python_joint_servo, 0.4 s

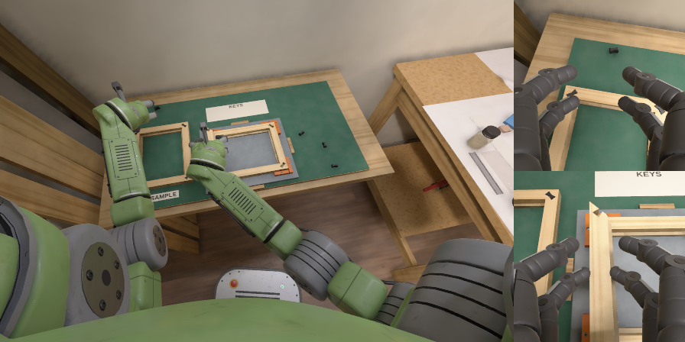R joints -51 -12 63 48 -10 -72 152, 523 184 100, 72 18 -67, 26 -97 1, 39, tips 18 -27 147, 18 28 147, -18 18 147, -18 -17 147. L joints 23 -28 88 41 162 62 -106, 607 427 146, 67 29 -68, 40 -92 0, 44, tips 18 30 146, 18 -30 147, -18 -30 147, -18 30 147. Torso joints 793. Base. Head 3 62. Camera 90 11 741, 47 2 -88, 5 -100 1
right.servo_j([-0.892, -0.217, 1.106, 0.838, -0.177, -1.256, 2.645])
right.gripper.move(0.039)
right.move_thumb(0.018, -0.027, 0.147)
right.move_index(0.018, 0.028, 0.147)
right.move_middle(-0.018, 0.018, 0.147)
right.move_ring(-0.018, -0.017, 0.147)
left.servo_j([0.397, -0.489, 1.527, 0.717, 2.834, 1.090, -1.854])
left.gripper.move(0.044)
left.move_thumb(0.018, 0.030, 0.146)
left.move_index(0.018, -0.030, 0.147)
left.move_middle(-0.018, -0.030, 0.147)
left.move_ring(-0.018, 0.030, 0.147)
torso.move(0.793)
base.move(0.000, 0.000, 0.000)
head.move(0.053, 1.081)

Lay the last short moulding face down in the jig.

right.servo_j([-0.899, -0.213, 1.105, 0.835, -0.183, -1.261, 2.653])
right.move_thumb(0.018, -0.028, 0.147)
right.move_middle(-0.018, 0.005, 0.142)
right.move_ring(-0.018, -0.005, 0.142)
left.servo_j([0.406, -0.493, 1.529, 0.720, 2.846, 1.089, -1.865])
left.move_thumb(0.018, 0.031, 0.146)
base.move(0.001, -0.001, 0.000)
